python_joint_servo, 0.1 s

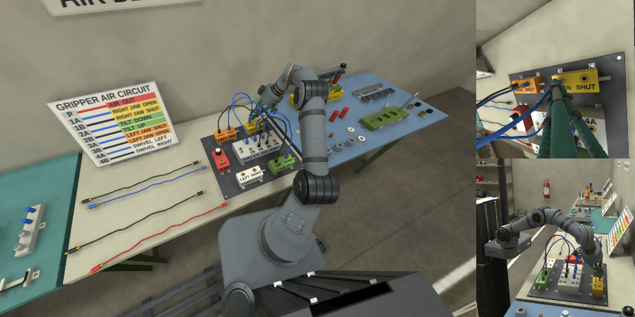R joints 50 -37 54 57 12 80 -87, 687 -78 104, 19 50 -85, 66 -71 -27, 11. Torso joints 735. Base. Head -13 55. Camera 10 153 708, 56 -13 -82, -22 -98 0
arm.servo_j([0.871, -0.654, 0.936, 1.000, 0.201, 1.404, -1.524])
arm.gripper.move(0.011)
torso.move(0.735)
base.move(0.000, 0.000, 0.000)
head.move(-0.221, 0.961)

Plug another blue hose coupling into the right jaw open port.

arm.servo_j([0.878, -0.662, 0.947, 1.010, 0.214, 1.381, -1.527])
arm.gripper.move(0.000)
